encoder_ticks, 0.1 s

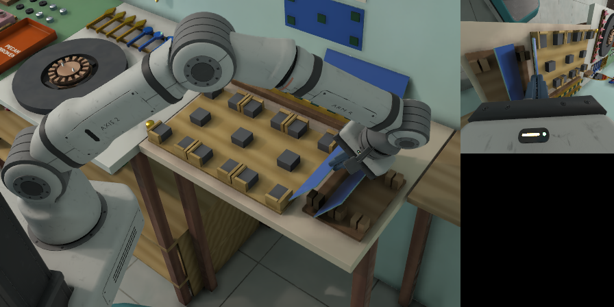R joints 78 52 73 23 86 -59, 261 -529 122, 28 54 -79, 36 71 61, 2. Torso joints 523. Base. Camera -527 -578 962, 67 23 -71, 22 -97 -11
2934,2641,2876,2305,3027,1377,2,523,0,0,2048

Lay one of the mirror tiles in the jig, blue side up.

2911,2576,2960,2313,2999,1388,0,523,0,0,2048
